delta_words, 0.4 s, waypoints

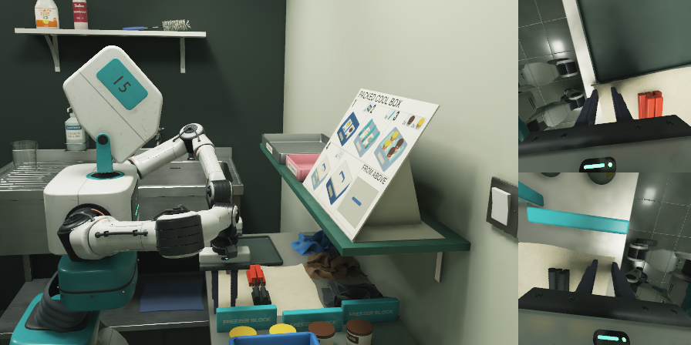R -82 659 1173, 0 100 0, -99 0 -12, 33. L -109 659 1408, 0 100 0, 99 0 12, 31. Base. Camera 673, 0 24 97, 100 -1 0

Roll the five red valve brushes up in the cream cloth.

R down 4 tipaway 0 close 3 L down 4 tipaway 0
